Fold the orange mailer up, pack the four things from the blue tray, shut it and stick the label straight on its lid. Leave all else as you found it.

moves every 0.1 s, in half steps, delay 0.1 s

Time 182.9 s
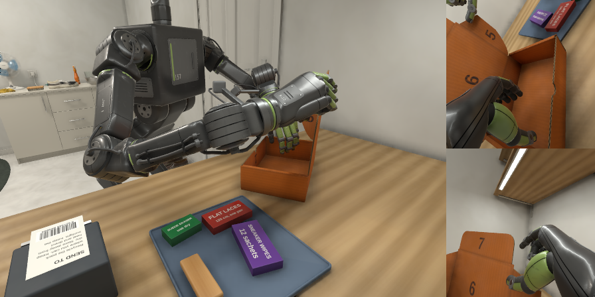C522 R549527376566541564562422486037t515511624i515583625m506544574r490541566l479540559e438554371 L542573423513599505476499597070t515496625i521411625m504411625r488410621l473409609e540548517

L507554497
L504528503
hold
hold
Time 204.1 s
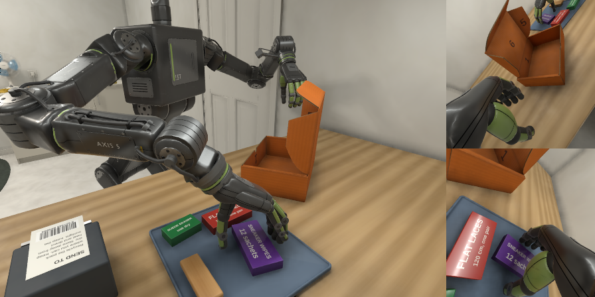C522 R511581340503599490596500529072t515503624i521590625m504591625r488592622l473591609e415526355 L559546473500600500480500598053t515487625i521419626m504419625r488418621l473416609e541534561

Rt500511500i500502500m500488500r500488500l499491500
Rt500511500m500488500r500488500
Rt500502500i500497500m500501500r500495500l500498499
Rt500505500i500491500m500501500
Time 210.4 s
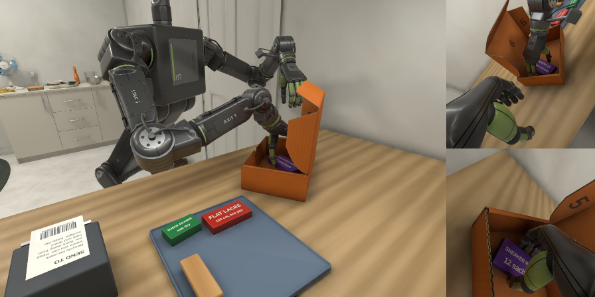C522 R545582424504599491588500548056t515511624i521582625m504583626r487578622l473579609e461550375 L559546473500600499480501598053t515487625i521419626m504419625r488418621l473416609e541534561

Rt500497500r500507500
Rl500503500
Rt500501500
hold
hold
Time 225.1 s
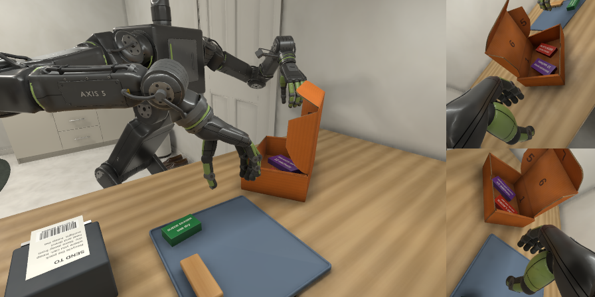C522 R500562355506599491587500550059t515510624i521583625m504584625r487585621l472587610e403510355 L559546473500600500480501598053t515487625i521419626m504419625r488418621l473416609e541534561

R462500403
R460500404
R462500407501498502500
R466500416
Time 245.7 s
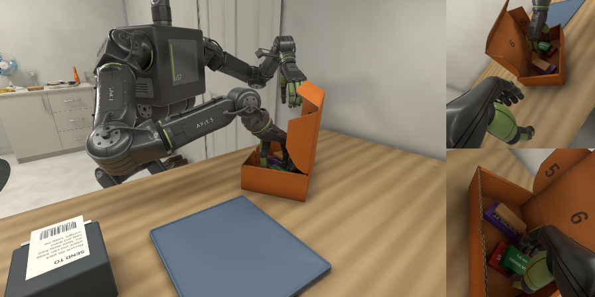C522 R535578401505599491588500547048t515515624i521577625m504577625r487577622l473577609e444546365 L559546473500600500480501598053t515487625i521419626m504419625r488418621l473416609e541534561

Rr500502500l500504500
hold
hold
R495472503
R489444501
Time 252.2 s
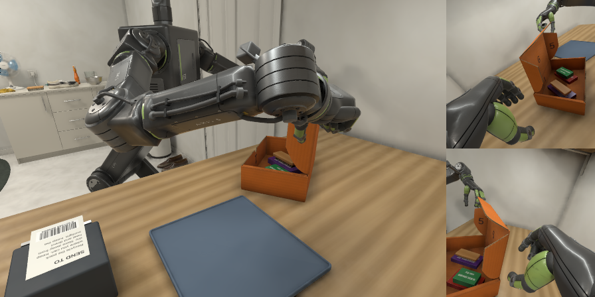C522 R545537364509580559584462539026t515518624i516575625m506544573r490541565l478539559e456528354 L576540462474590466469526592053t515487625i521419626m504419625r488418621l473416609e535538549

R513496530 L536486416473510517500
R510496526i499509501 L525488414476508514500
R510496524m500500501 L506492410485504508500
R509498521 L490494412
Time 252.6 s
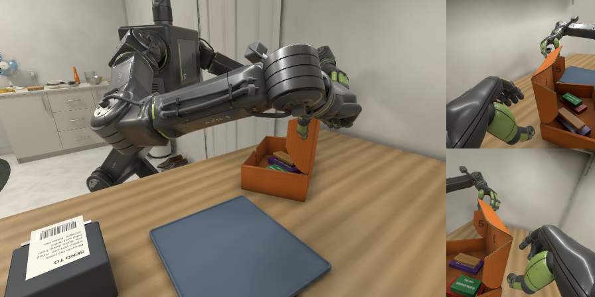C522 R548537369509580559584462539034t515513624i515581625m506544574r490541566l478539560e457530354 L581537442462580454472538588053t515487625i521419626m504419625r488418621l473416609e538535529

R506496519 L481496428
R506496515 L484498450
R505496513 L491496478
R505496511
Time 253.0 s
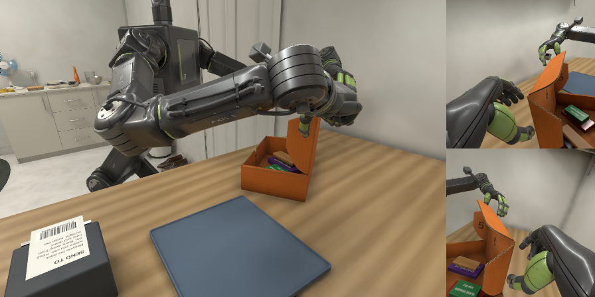C522 R549537372509580559584462539034t515513624i515581625m506543574r490541566l478539560e458530355 L578537430463580453472538588053t515487625i521419626m504419625r488418621l473416609e538533521

hold
hold
hold
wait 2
R497498503 L499498502
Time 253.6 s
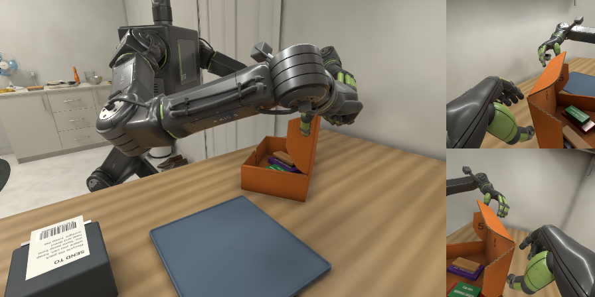C522 R550537373509580559584462539034t515513624i515581625m506543574r490541566l478539560e458531355 L578537430463580453471538588053t515487625i521419626m504419625r488418621l473416609e538533521

hold
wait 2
R497496521 L480498494
R492496537 L466496485
R489496540500498498500 L461496484
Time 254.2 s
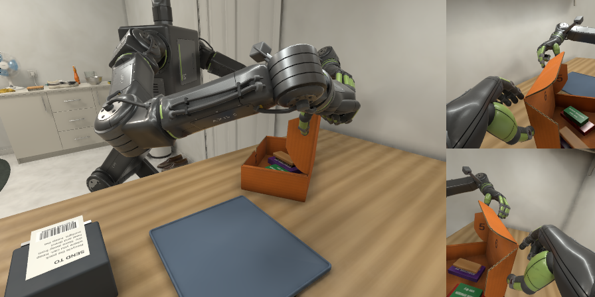C522 R549537377509580559584462539034t515513624i515581625m506543574r490541566l478539560e456531355 L574537428463580453471538588053t515487625i521419626m504419625r488418621l473416609e537535521

R488496536e483498496 L464498488
R490498527e485496495 L473498492
R490498521e489500498 L481498496
R487498515500498498500t500501501 L480500501498500499500t502498500
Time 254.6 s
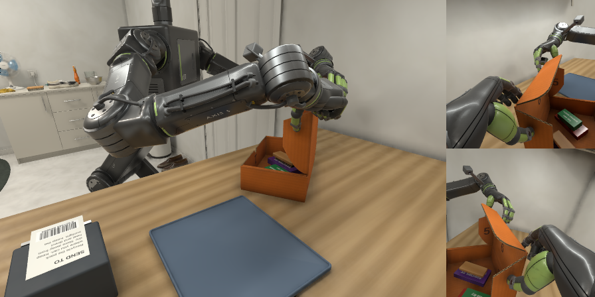C522 R547537382509580559583462540035t515512624i515581625m506543574r490541566l478539560e453531354 L569537426463580453471538588055t514489625i521419626m504419625r488418621l473416609e536538522

R482500512499498494500 L479502507495502495500
R476504512500496492500 L474504512495506495500
R472508513500494492500t501502500 L470508513495506495500t502498499
R470510513500494492500 L472510513492506494500t502498499
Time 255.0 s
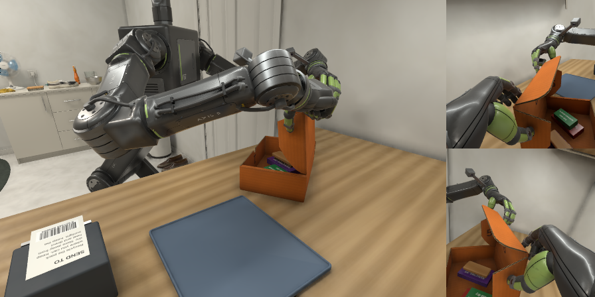C522 R542538385511580559580457542035t514513625i515581625m506543574r490541566l478539560e448531354 L564538427465580452476542587054t514488624i521419626m504419625r488418621l473416609e534542525

R473512515498494492500t502501500 L475510514492506494500
R475512514498492492500 L475512514495506495500
R475514514498494492500 L474514512495506495500
R474516512499494494500 L474516512495506495500t501499501i500501500
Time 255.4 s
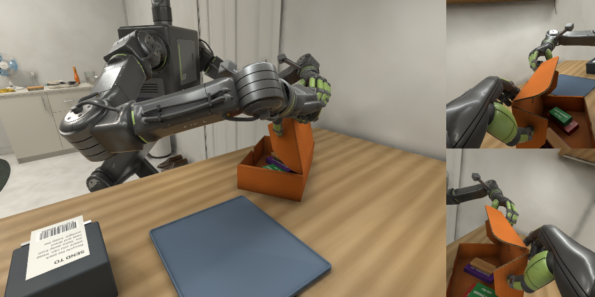C522 R537541387513579559575453546034t516513625i515581625m506544574r490541566l478539560e442533354 L558541430466579450482547586053t516487624i521418626m504419625r488418621l473416609e531548529

R476516512499494494500 L476516512495506495500
R478516511500494492500 L476516512494508493500i500502500e490514517
R478516509502494489500 L476518512492508494500i500503499e493510524
R478516509499492488500t500500499 L478518511492508492500t500499500e493510524
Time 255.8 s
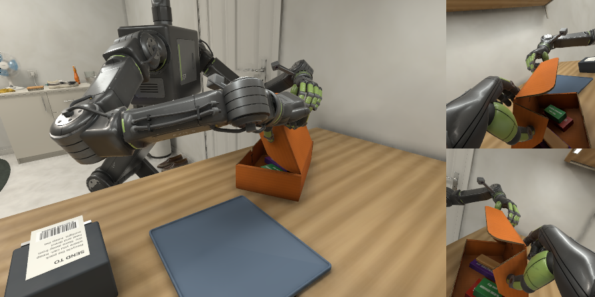C522 R532545389516578560570448549034t516513625i515581625m506544574r490541566l478539560e437535355 L554545432467578447488552585053t516487625i521417625m504419625r488418621l473416609e528551533

R481514508499492488500e485510506 L481516508492506492500e491510516
R489508507t499500499e491504504 L489510505t499500500i500504500e494506510
Rt499500500
L499500502
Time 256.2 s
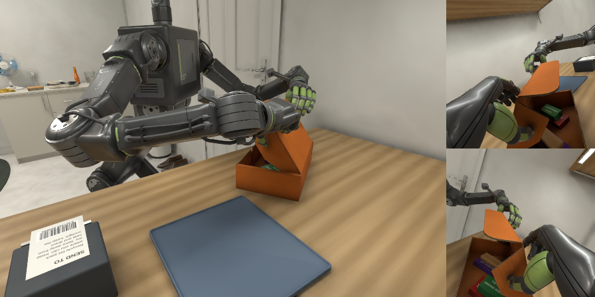C522 R530548390518578561565444552035t515512624i515581625m506543574r490541566l478539560e435537356 L551547433469578445492555583053t516487625i521419625m504419625r488418621l473416609e527553536

hold
Li501504501
hold
Lt499499500
R501498504
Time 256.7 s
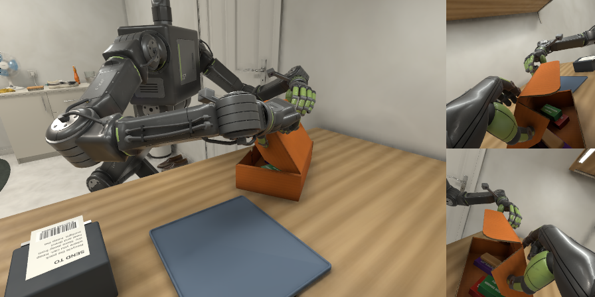C522 R530548390518578561565445552035t515512624i515581625m506543574r490541566l478539560e435537356 L551547433469578445492555583054t515488625i522419626m504419625r488418621l473416609e527553536

hold
Rt500501501 Li500503500
hold
Rt500502501 Li499503499
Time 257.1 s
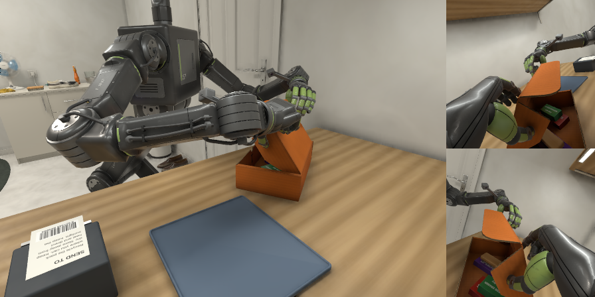C522 R530548390518578561565445552035t515512625i515581625m506543574r490541566l478539560e435537356 L551547433469578445492555583053t515488625i522419626m504419625r488418621l473416609e527553536

R495502503499498496500t500502500 L495504503499504496500
R486510503498496490500 L490514509494506493500
R481518505497494488500 L486520511492508492500
R481520505497492486500 L485522514491508490500
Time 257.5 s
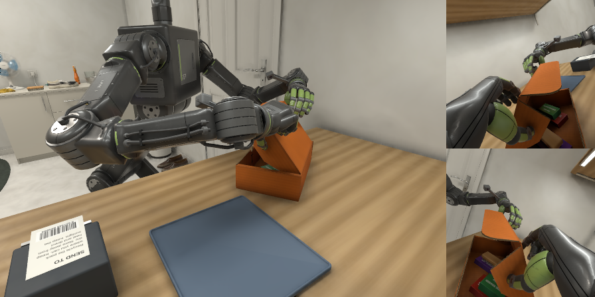C522 R528550390520577560561442554034t515514625i515581625m506543574r490541566l478539560e433539358 L550550434470577444498558581053t515487625i521419625m504419625r488418621l473416609e525555537

R481522505497492486500 L483524514491508488500
R482524504497492486500t500499500 L485524514491508488500t500499499
R484522504497492486500 L486522511493508489500
R487518505497492488500 L490520511493508489500i501504500
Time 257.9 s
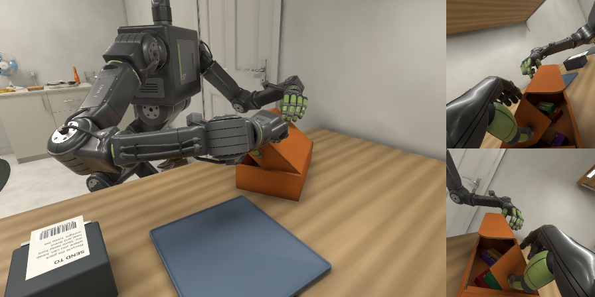C522 R525555391525576560550437559034t515513625i515581625m506543574r490541566l478539560e431544361 L547555436473576441508563577053t515487624i521419625m504419625r488418621l473416609e521559538

R491514504498494492500 L492516508494506491500
R493510504497496495500 L493512506497504495500
R497506503497498497500 L495506503499502496500
L497502503500502498500t500499500
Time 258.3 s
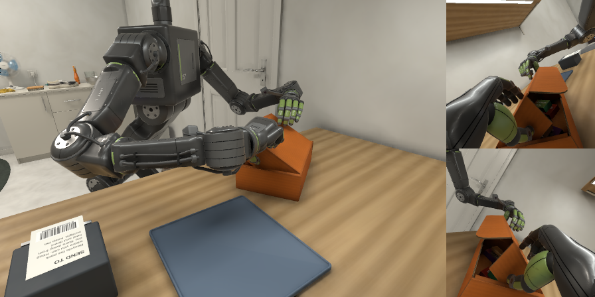C522 R523558391527575560545435561034t515513625i515581625m506543574r490541566l478539560e430546362 L546558437475575439513565575053t515487624i521419625m504419625r488418621l473416609e519560539

Lt501499501i500505500
R499496502
hold
hold
L503480512502498500500t501506500i500498500m500494500r500495500l500495500
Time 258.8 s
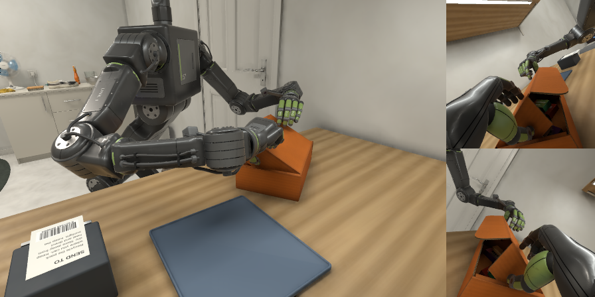C522 R523558391527575560545435561034t515513625i515581625m506543574r490541566l478539560e430546362 L546558437475575439514565575053t515487625i521420625m504419625r488418621l473416609e519560539

L505462521504494499500t501508500i500495501m500493500r500494500l500493499
L499446523510484498500t500507500i500493501r500494500
L489440515518476498500i500494500
L483440508520474499500l499500500
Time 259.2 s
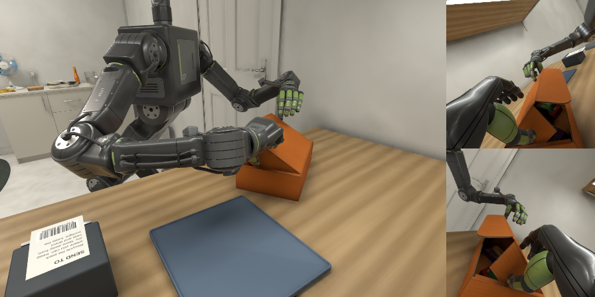C522 R523558391527575560545435561035t515513625i515581625m506543574r490541566l478539560e430546362 L546548441482581444506558581066t515494625i521414626m504412625r488412621l473410608e523556545

L482444502520474499500l500501501
L477458491520474499500
Ri501499500 L473472480520472499500l500500501
Ri501498500 L466486467520472499500
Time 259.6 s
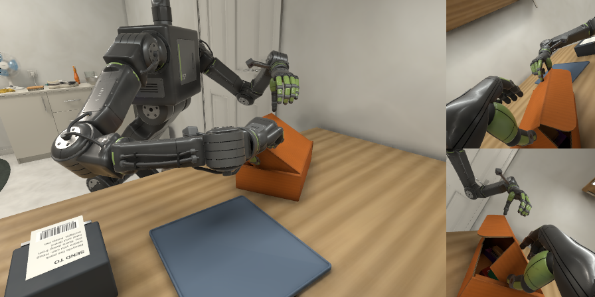C522 R523558391527575560545435561035t515513625i515582625m506543574r490541566l478539560e430546362 L542540439493589455488544589067t515495625i521412626m504412625r488412621l473410609e529549544

L461496458520472499500
L458502452520472497500
L458502452520472497500
L458502452518472498500
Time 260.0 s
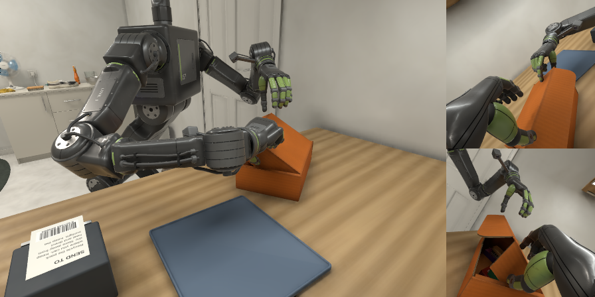C522 R523558391527575560545435561035t515513625i515582625m506544574r490541566l478539560e430546362 L533540429502595469470530590067t515495625i521412626m504412625r488412621l473412609e532546528

L460504452518474498500
L463506455520474499500e502462413
Ri501497500 L466510461520474499500e508450426
L476522475512484499500e509462461
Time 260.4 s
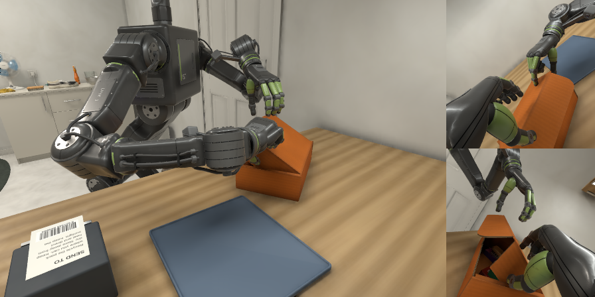C522 R523558391527575560545435561035t515513625i515582625m506543574r490541566l478539560e430546362 L526542419508599485452517586067t515495625i521412626m504412625r488412621l473412609e533538510

L487530489e509480494
L496520499e505492505
Ri500497500
hold
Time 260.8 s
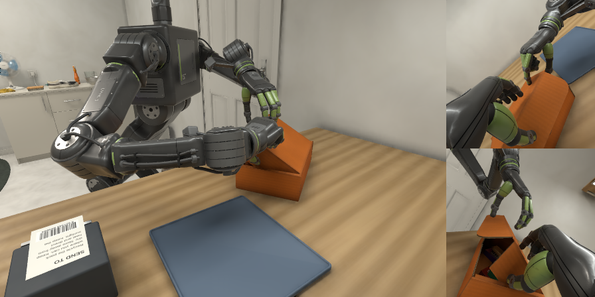C522 R523558391527575560545435561034t515513625i515580625m506543574r490541566l478539560e430546362 L524547417508599486450516585067t515495625i521412626m504412625r488412621l473412609e534536510

hold
L506512501512500506500e506482492
L513524501522500513500e513464487
L511518502517500510500e510472489
R498496499
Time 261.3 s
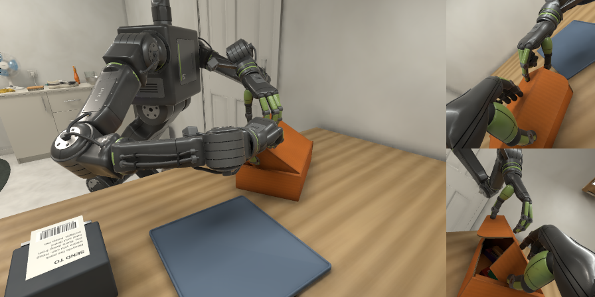C522 R523558391527575560545435561034t515513625i515580625m506543574r490541566l478539560e430546362 L526550417502600496449505586068t516495625i521412626m504412625r488412621l473412609e536531508

R495482479 Lt499499500
R495470454e510476483
R514472429498496500500i500501500
R534484418495490503500 Li499501500
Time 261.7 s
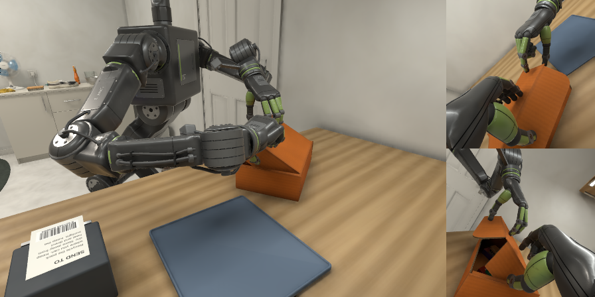C522 R523554383527576560545435562033t515513625i515579625m506543574r490541566l478539560e434542359 L526550417502600497449504586068t515495625i521412626m504412625r488412621l473412609e536531509

R551498429491486504500
R559510445487484505500i500501500
R566518466487482505500
R576528493485482508500 Lt500499500
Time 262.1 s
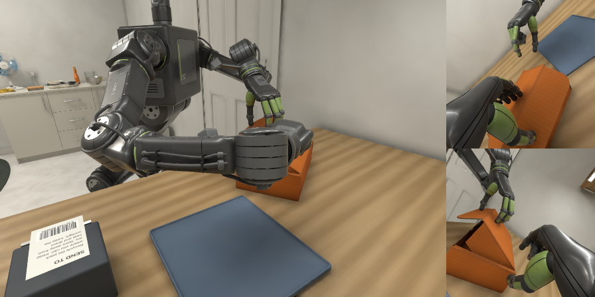C522 R535556368518580557540441571034t515513625i515580625m506543574r490541566l478539560e459538359 L526551417502600497449503586068t515495625i520412625m504412625r488412621l473412609e536531509

R578538525486484509500
R563542559490490509500
R550544583494496508500 Li501502499
R544546591494498510500
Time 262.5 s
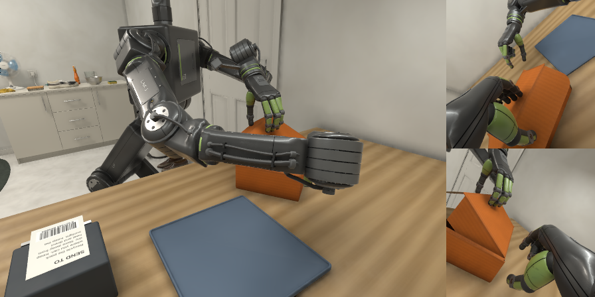C522 R550565375507586551535450579034t515513625i515580625m506543574r490541566l478539560e477539366 L526551417502600497449503586068t516495625i520412625m504412625r488412621l473412609e536531508

R536542586496498507500
R525532574497498505500 Li500501500
R514522560 Li500501501
R503512551
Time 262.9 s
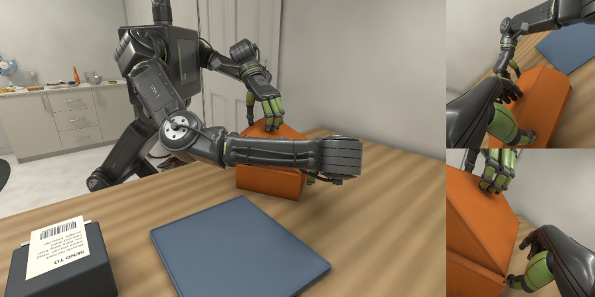C522 R557574392501587549536454581034t515513625i515580625m506543574r490541566l478539560e481544372 L526551417502600497449503586067t515494625i521412625m504412625r488412621l473412609e536531508

R496508546500500500500
R495506542
R496504536
Rt502501500
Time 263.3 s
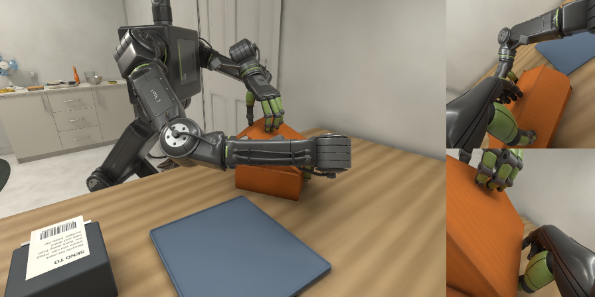C522 R557576401501587549536454581035t513512625i515580625m506543574r490541566l478539560e478548374 L526551417502600497449503586068t515495624i521413625m504412625r488412621l473412609e536531508

R496498509
Rt503502499
R497498503 Lt499497500i500499500
Ri500501500
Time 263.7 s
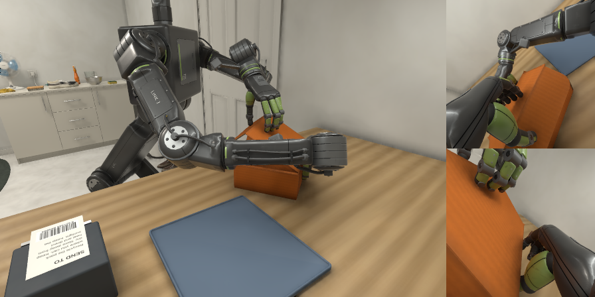C522 R557576403501587549536454581035t513512624i515580625m506543574r490541566l478539560e478548374 L526551417502600497449503586068t516496624i521413625m504412625r488412621l473412609e536531508

Rt504503500 L499500502495498497500t499496500
L497506507486496491500e507502523
L500514508478496487500t499495500e511502537
Rt504502500 L511520502479498488500e504512534
